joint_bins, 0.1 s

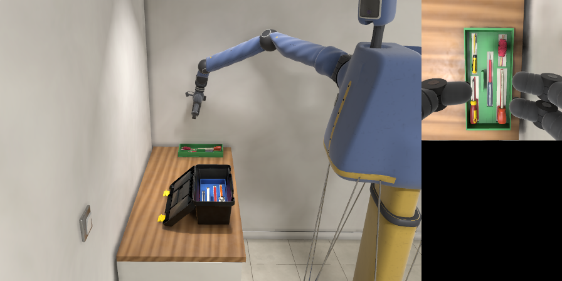R joints 106 53 -145 58 -46 28 -170, 881 -801 260, 18 1 -98, 9 -100 0, 40, tips 0 -32 159, 15 30 160, -15 31 160. Torso joints 909. Base. Camera 475 1442 1061, 12 -91 -39, -99 -14 1

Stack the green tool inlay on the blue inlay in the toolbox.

122 131 144 129 117 115 146 67 128 128 128 128 128 128 128 128 128 128 128 128 128
